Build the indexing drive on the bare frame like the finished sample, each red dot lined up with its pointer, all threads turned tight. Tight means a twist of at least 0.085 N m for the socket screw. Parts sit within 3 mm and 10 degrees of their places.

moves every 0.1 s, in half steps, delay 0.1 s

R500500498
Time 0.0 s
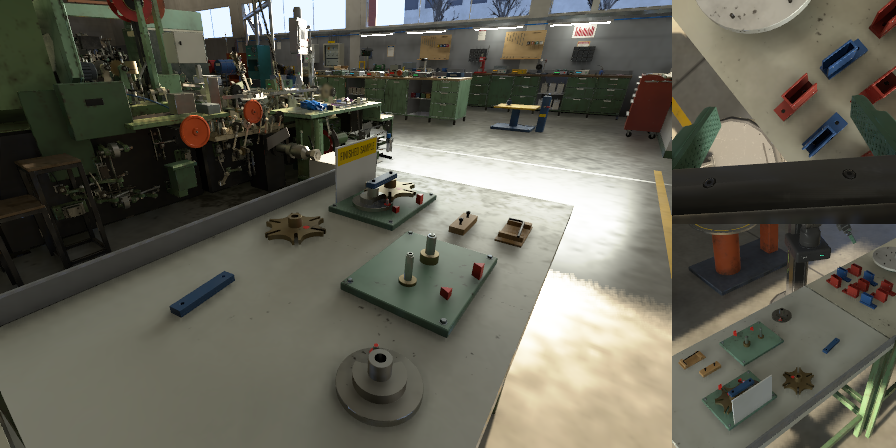C525 R428526204448582475472512595110e487437139

B501498500
B504494500
R502498500 B508488500
B511482500
B515477500
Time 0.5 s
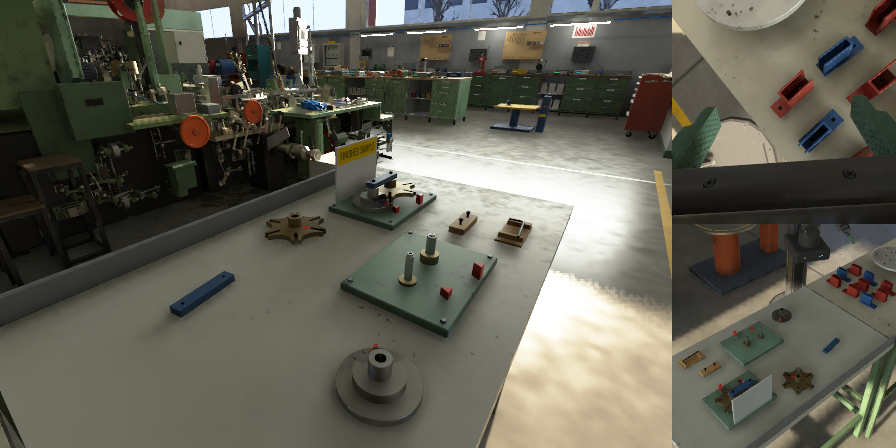C525 R431526208448582475472511595110e490437144

B519471500
B522466500
B525461501
B528456501
B530452500
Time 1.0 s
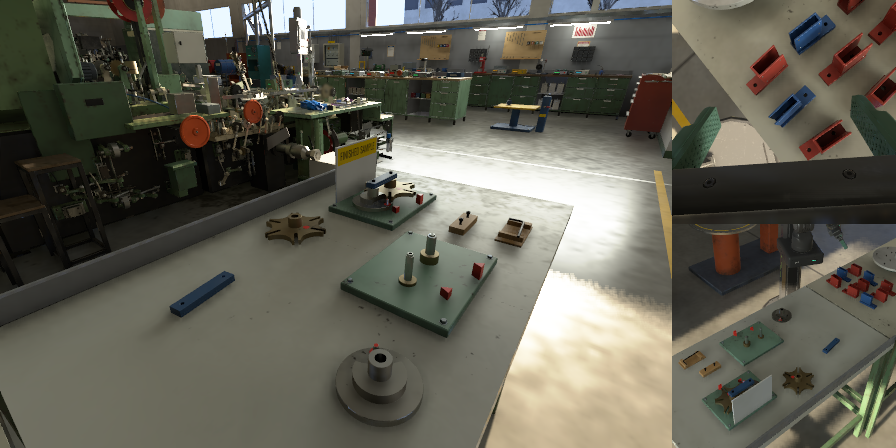C525 R441526225448582475472511595110e498437158

B533449500
B535446500
B537443501
B538441501
B539439500
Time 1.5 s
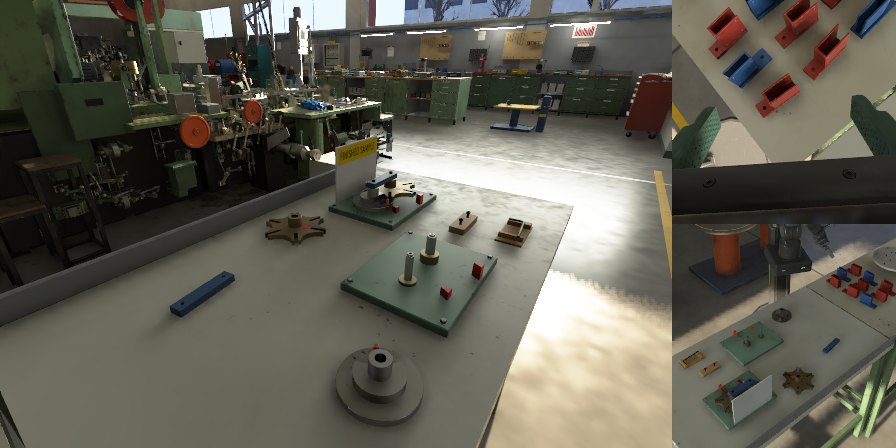C525 R458526254448582475472512595110e515437187

B539439500
B539438501
B539439501
B539439500
B538441500
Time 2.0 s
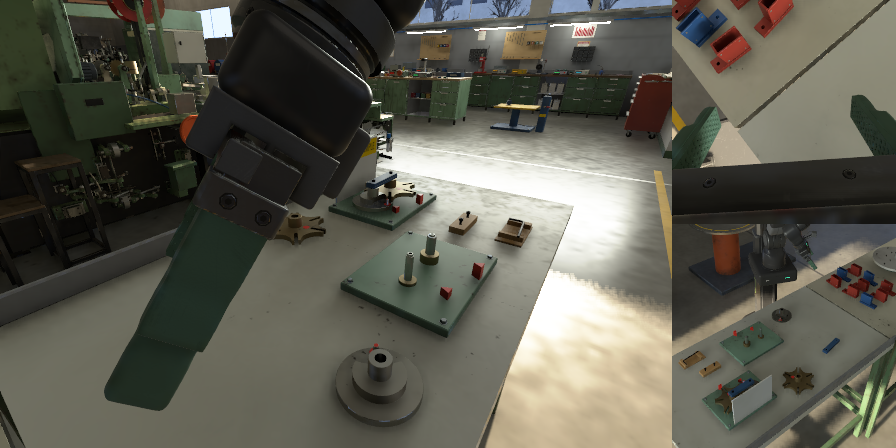C525 R479526288448582475472512595110e536437220

B537443500
B535445501
B533448501
B531452500
B528456500
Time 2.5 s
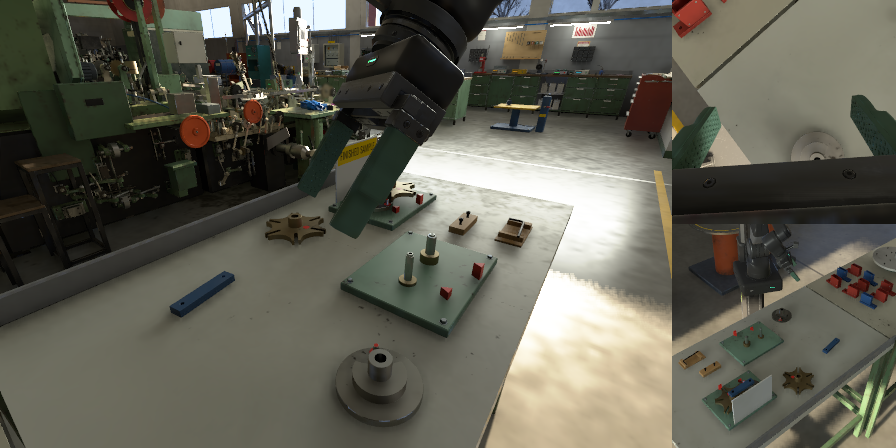C525 R497526318448582475472512595110e554437251

B525460500
B522465500
B519471500
B516476501
B512481500
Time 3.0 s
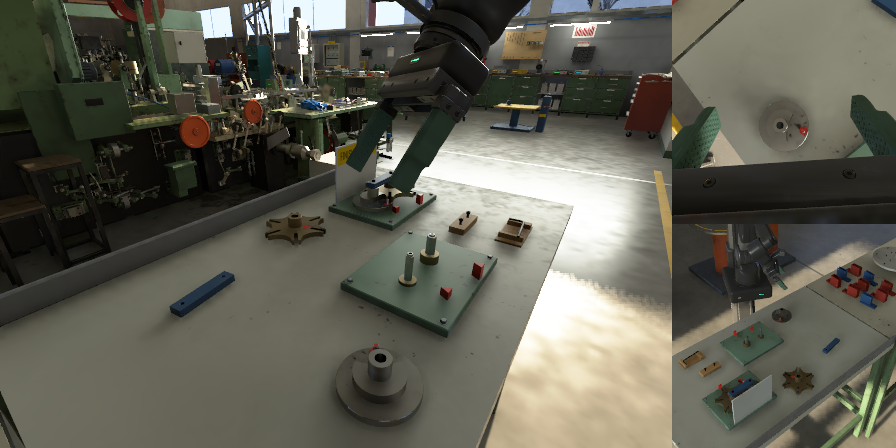C525 R508526338448582475472512595110e566437272

B508487500
B504494500
hold
hold
hold
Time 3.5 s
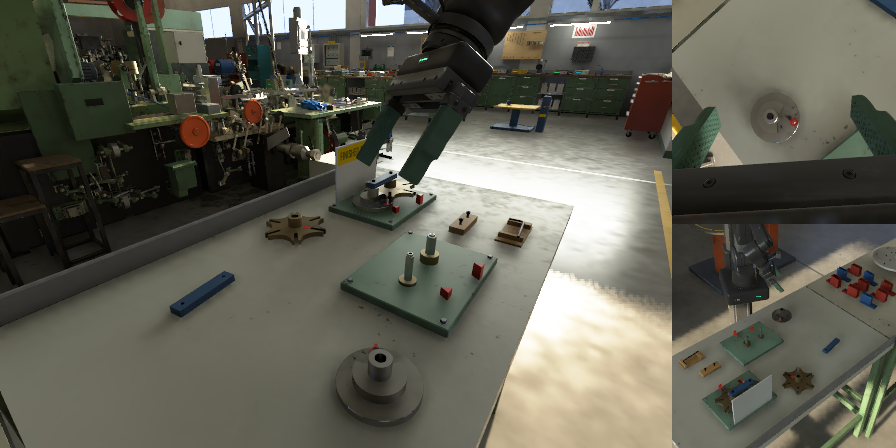C525 R511526342449582475472512595110e570437278

hold
R503508495502500500474
R505522489502502500500
R509542480504502501500
R515560471506504501500
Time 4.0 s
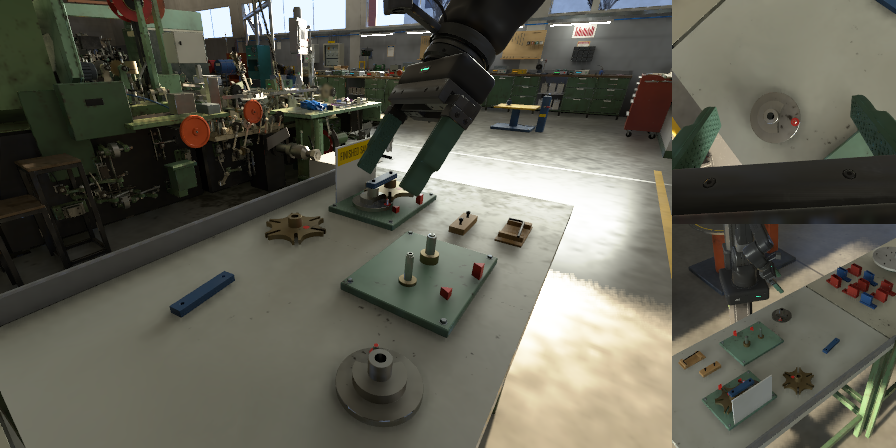C525 R511530341448582476472511596104e570437278

R519578464508504502500
R522588460510504500500
R523594458511504497500
R522592460510502494500
R515574471507500496500
